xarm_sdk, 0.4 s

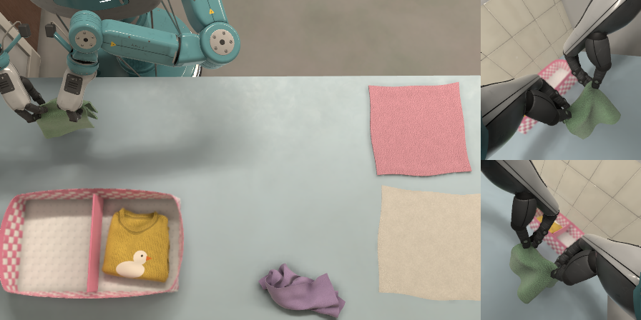R 459 -81 949, 0 18 -98, 98 21 4, 3, tips 16 37 124, 21 55 126, 4 56 125. L 462 2 950, 0 -18 -98, -96 27 -4, 1, tips 16 -36 125, 22 -51 126, 3 -52 124. Base. Camera 859 390 2042, -23 0 -97, 1 100 0
right.set_servo_cartesian([458.9, -80.9, 949.1, 177.9, -10.4, 102.8])
right.set_gripper_position(28)
right.move_thumb(16.3, 37.2, 124.4)
right.move_index(20.6, 54.7, 125.8)
right.move_middle(3.9, 56.2, 124.6)
left.set_servo_cartesian([462.0, 2.2, 949.8, -177.5, -9.9, -105.9])
left.set_gripper_position(5)
left.move_thumb(16.1, -35.8, 124.8)
left.move_index(22.5, -50.7, 125.8)
left.move_middle(3.5, -51.9, 124.4)
base.move(0.0, 0.0, 0.0)

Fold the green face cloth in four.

right.set_servo_cartesian([459.4, -82.3, 949.3, 177.9, -10.3, 102.7])
right.set_gripper_position(0)
right.move_thumb(19.4, 68.7, 108.8)
right.move_index(19.4, 32.9, 115.0)
right.move_middle(4.5, 47.4, 120.2)
left.set_servo_cartesian([462.1, 3.2, 950.0, -177.6, -9.8, -105.8])
left.set_gripper_position(0)
left.move_thumb(19.1, -69.5, 108.9)
left.move_index(17.6, -27.0, 113.5)
left.move_middle(4.4, -44.0, 120.3)
base.move(0.1, 0.1, 0.0)
